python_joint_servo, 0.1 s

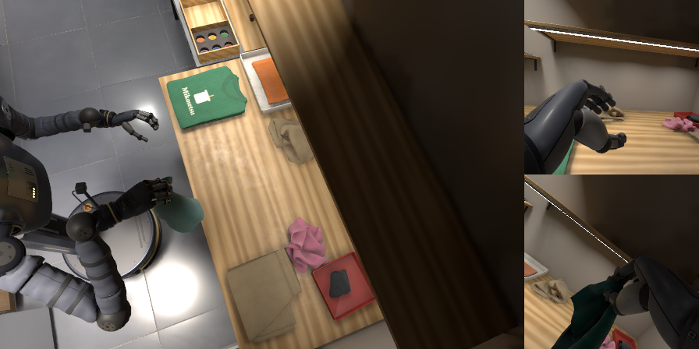R joints 52 44 -24 139 33 -84 43, 517 -168 1260, 64 16 -75, 73 18 66, 0, tips 18 46 121, 22 57 126, 5 57 126, -13 50 122, -27 52 109. L joints -13 21 -6 132 25 -27 39, 484 137 1044, 58 -67 -47, -78 -27 -57, 49, tips 15 -15 125, 21 -79 125, 4 -79 125, -13 -80 122, -28 -81 110. Torso joints 756. Base. Camera 648 -468 2136, 17 28 -95, 94 -32 7
right.servo_j([0.903, 0.768, -0.413, 2.424, 0.572, -1.459, 0.744])
right.gripper.move(0.000)
right.move_thumb(0.018, 0.046, 0.121)
right.move_index(0.022, 0.057, 0.126)
right.move_middle(0.005, 0.057, 0.126)
right.move_ring(-0.013, 0.050, 0.122)
right.move_little(-0.027, 0.052, 0.109)
left.servo_j([-0.223, 0.370, -0.100, 2.311, 0.438, -0.473, 0.676])
left.gripper.move(0.049)
left.move_thumb(0.015, -0.015, 0.125)
left.move_index(0.021, -0.079, 0.125)
left.move_middle(0.004, -0.079, 0.125)
left.move_ring(-0.013, -0.080, 0.122)
left.move_little(-0.028, -0.081, 0.110)
torso.move(0.756)
base.move(0.000, 0.000, 0.000)

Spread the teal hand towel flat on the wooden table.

right.servo_j([0.923, 0.741, -0.436, 2.427, 0.549, -1.473, 0.752])
right.move_thumb(0.021, 0.076, 0.102)
right.move_index(0.020, 0.033, 0.114)
right.move_middle(0.005, 0.045, 0.120)
left.servo_j([-0.287, 0.305, -0.097, 2.312, 0.459, -0.423, 0.712])
left.gripper.move(0.048)
left.move_thumb(0.015, -0.016, 0.125)
left.move_middle(0.004, -0.080, 0.125)
left.move_ring(-0.013, -0.079, 0.122)
